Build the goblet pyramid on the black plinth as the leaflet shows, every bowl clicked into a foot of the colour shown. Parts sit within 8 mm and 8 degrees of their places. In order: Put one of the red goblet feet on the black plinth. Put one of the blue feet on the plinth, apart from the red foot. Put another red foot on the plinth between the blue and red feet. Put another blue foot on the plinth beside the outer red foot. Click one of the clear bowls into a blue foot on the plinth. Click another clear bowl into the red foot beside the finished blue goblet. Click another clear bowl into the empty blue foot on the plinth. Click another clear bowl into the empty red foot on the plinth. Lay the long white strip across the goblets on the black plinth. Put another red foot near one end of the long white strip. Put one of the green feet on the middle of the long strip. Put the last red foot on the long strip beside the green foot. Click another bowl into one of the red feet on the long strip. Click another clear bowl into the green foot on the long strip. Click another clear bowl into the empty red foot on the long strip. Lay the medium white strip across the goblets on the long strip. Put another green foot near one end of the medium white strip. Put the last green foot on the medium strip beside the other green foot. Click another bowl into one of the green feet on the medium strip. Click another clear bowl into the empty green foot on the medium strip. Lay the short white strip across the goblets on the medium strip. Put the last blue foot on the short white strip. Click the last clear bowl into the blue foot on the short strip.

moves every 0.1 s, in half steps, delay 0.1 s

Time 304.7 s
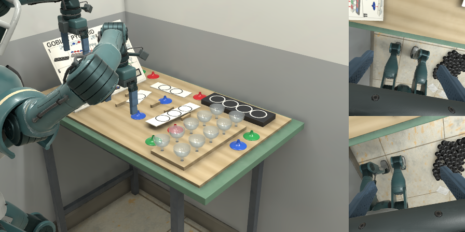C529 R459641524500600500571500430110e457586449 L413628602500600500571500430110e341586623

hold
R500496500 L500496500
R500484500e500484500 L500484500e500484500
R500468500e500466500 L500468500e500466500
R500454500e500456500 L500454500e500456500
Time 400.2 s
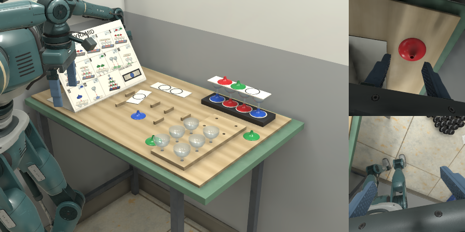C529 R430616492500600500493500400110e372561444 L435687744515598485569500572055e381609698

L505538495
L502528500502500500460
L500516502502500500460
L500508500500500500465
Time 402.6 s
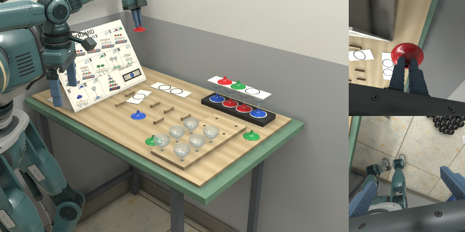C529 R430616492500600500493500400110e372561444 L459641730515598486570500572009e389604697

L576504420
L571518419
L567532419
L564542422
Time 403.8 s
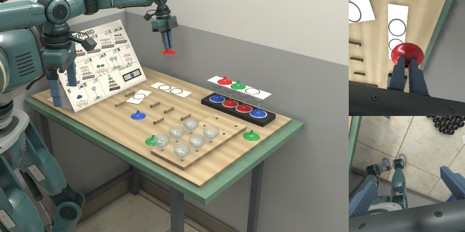C529 R430616492500600500493500400110e372561444 L491656691514598486570500571009e409603689

hold
hold
R500490500e500490500 L500490500e502486500
R500474500e500474500 L500474500e502470500
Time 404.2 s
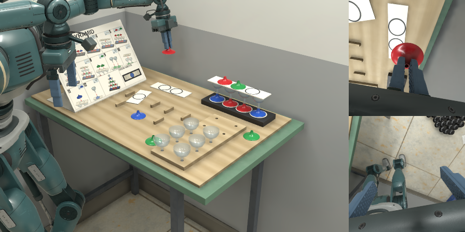C529 R430616492500600500493500400110e372561444 L491655691515598486570500571009e408603690

R500458500e500460500 L500458500e502460500
R500450500e498454502 L500452500e502456500
R500450500e498456502 L500450500e502456500
R500456500e500460500 L500456500e502460500
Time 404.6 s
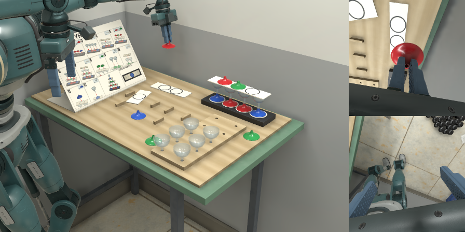C529 R430608492500600500493500400110e372553445 L491647691515598486570500571009e408596690

R500470500e502462498 L500470500e500462500
R500488500e502478498 L500488500e500476500
hold
hold
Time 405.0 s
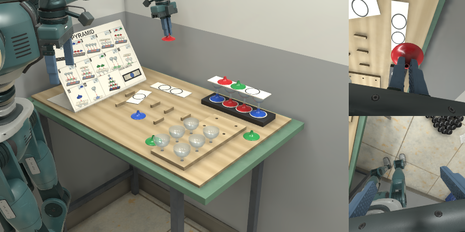C529 R430601492500600500493500400110e372546444 L491640691515598485570500571009e408588690

hold
hold
B501499499
B508494492
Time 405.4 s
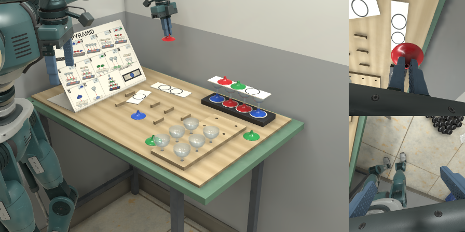C529 R429601492500600500493500400110e372546444 L491641691515598486570500571009e408588690

B520486480
B532477469
B538472462
B538471462
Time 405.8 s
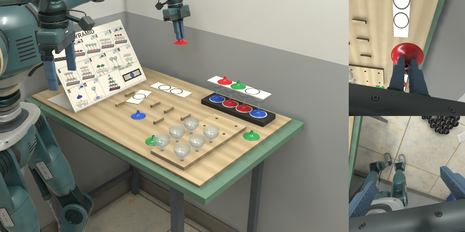C529 R433601480500600500486500401110e372546438 L508641675514598484575500566009e421588681

B533476467
B523484478
B510493489
B509496491
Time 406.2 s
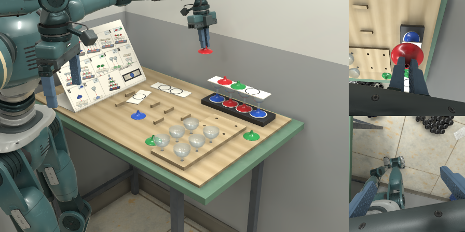C529 R438602462500600500478500403110e373546425 L529641650512598484580500560009e446588662

B521492481
B536486469
B545481461
B547481460
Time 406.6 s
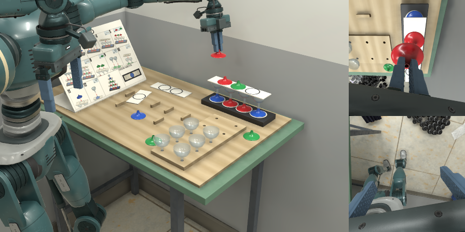C529 R441601453500600500471500404110e374546420 L545641634512598482584500554009e459588653

B539484466
B525490478
hold
hold
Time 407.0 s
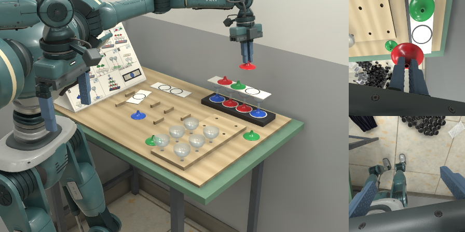C529 R446602437500600500463500407110e376546410 L565641609509598482588500547009e484588633

hold
hold
hold
hold
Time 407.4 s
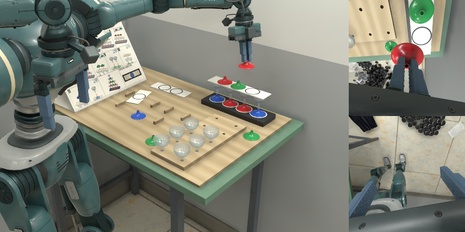C529 R445601439500600500463500407110e376546410 L564641610510598482588500547009e484588633

hold
L505510504
L511522508
L521542514500498500500
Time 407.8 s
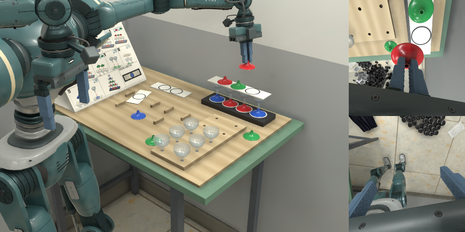C529 R445601439500600500463500407110e376546410 L564642611510598482588500547009e484588633

L529560521
L532570522500498500500
L530568518500498500500
L519552511
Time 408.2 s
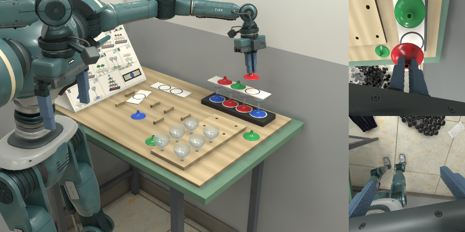C529 R445601439500600500463500407110e376546410 L570655615510598482588500548009e489592628

L506532504502498499500
L501514502
hold
hold
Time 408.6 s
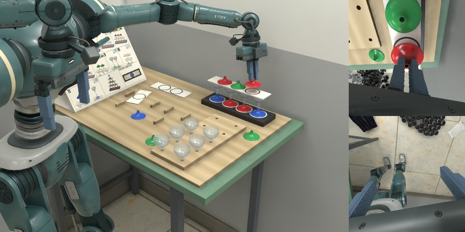C529 R445601439500600500463500407110e376546410 L572661616510598482587500549009e492596624

L500500500
L500502500
L501516497
L500530496
L500532496
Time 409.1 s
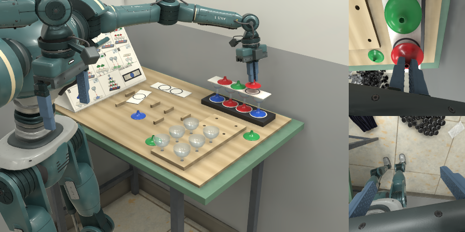C529 R445601439500600500463500407110e376546410 L572663615510598482587500549009e492596624

L499524498
L500516500
L500510500498500501521
hold
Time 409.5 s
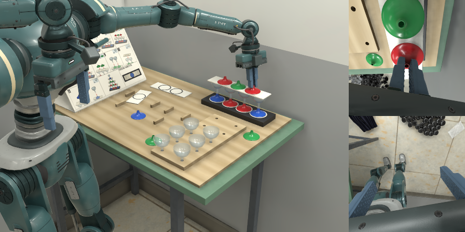C529 R445601439500600500463500407110e376546410 L572668615510598482587500549009e492599623

L500502500500500500500
hold
hold
hold
L500484500
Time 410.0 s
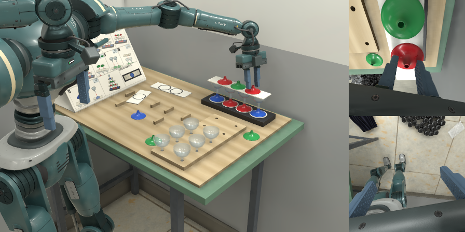C529 R445601439500600500463500407110e376546410 L572669615510598482587500549030e493599623

L496468497500500500540
L480450488503504501540
L461446477505510502540
L438472462506512504535
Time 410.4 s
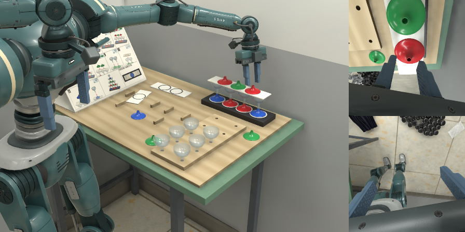C529 R445601439500600500463500407110e376546410 L570663614510598483588500548040e490596626

L421508451507512505500
L414526445507512505500
L414528445506512504500
L414528445506512504500
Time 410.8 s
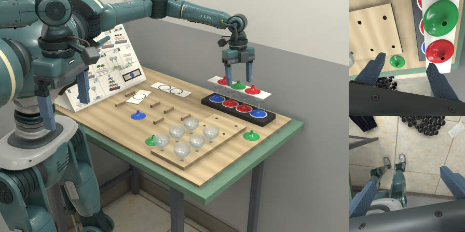C529 R445601439500600500463500407110e376546410 L555661604506599487592500540075e481593636

L414528445507512505500
L415528445506512504500
L415528445506512504500
L414528445506512504500e496500505
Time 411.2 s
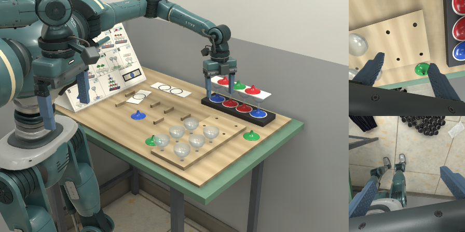C529 R445601439500600500463500407110e376546410 L536667593503600492595499532075e475594641

L414528445508512503500e504498498
L419530447508510503500
L429532453506510504500
L454534472504508503500
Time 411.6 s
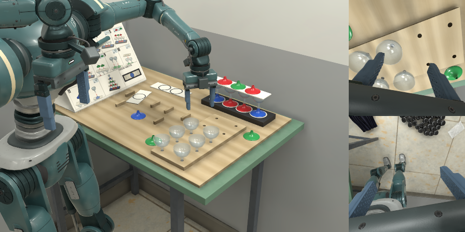C529 R445601439500600500463500407110e376546410 L518673581501600498597499524075e476594641

L481532489
L496520497
hold
hold
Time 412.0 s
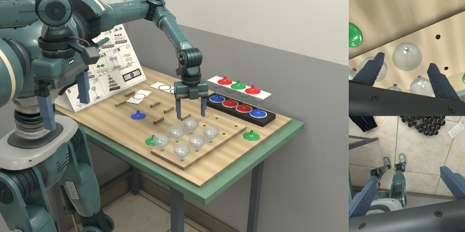C529 R445601439500600500463500407110e376546410 L512679577500600500598500520075e478596639

hold
L503516501
L503530501
L502534499
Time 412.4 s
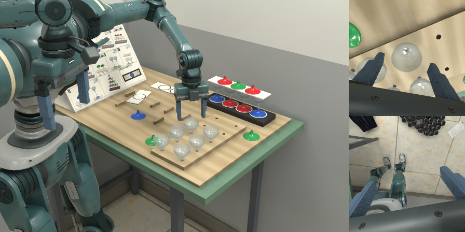C529 R445601439500600500463500407110e376546410 L512681577500600500598500520075e478596639

L502530499500500500468
L500518500
L500508500
L500502500
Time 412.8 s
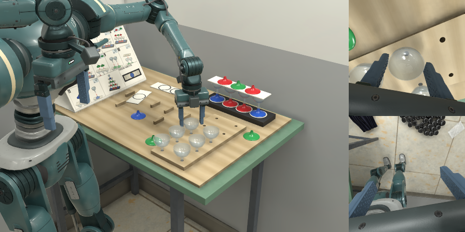C529 R445601439500600500463500407110e376546410 L512686577500600500598500520057e480598637

hold
hold
L500484500
L502466504
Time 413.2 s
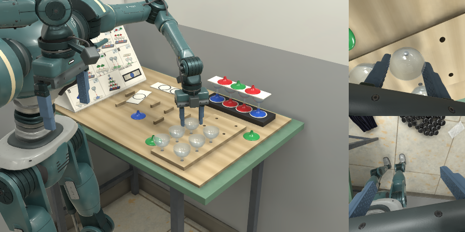C529 R445601439500600500463500407110e376546410 L512686577500600500598500520055e480598637

L513446525
L526438552
L541440571
L546448582
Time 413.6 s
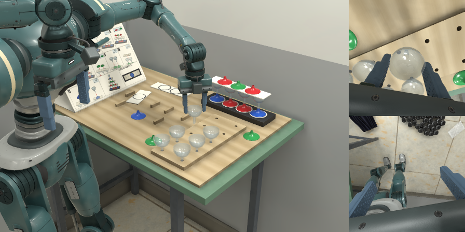C529 R445601439500600500463500407110e376546410 L516675584500600499598500520055e475595641

L548450585
L551450586
L549450587
L549450587
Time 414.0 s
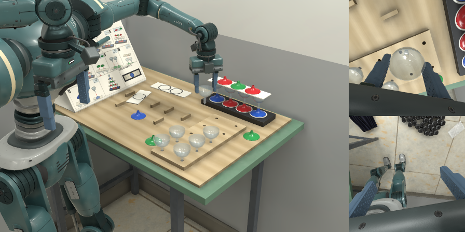C529 R445601439500600500463500407110e376546410 L527664603500600499598500520055e467593646

L549450587
L551450586
L551450586
L550454584
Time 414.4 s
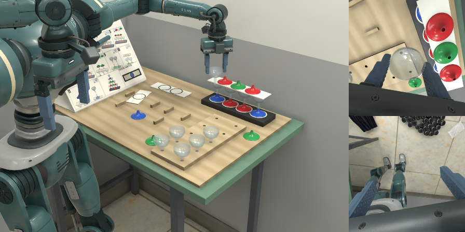C529 R445601439500600500463500407110e376546410 L538653622500600499598500520055e466592647

L545466578
Re500500500 L538480566e526488485
L525504539
L509520513
